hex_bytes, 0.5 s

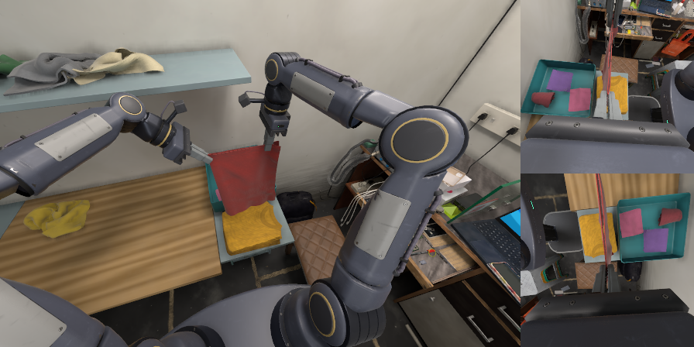R 21 380 470, -15 99 -4, -27 -1 96, 3. L -159 384 418, 62 76 18, 28 -1 -96, 2. Base. Camera 1571, 0 73 68, 100 0 0

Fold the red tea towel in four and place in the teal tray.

8287FF800800800800FFF7E28017E6800800800FA77FF759800
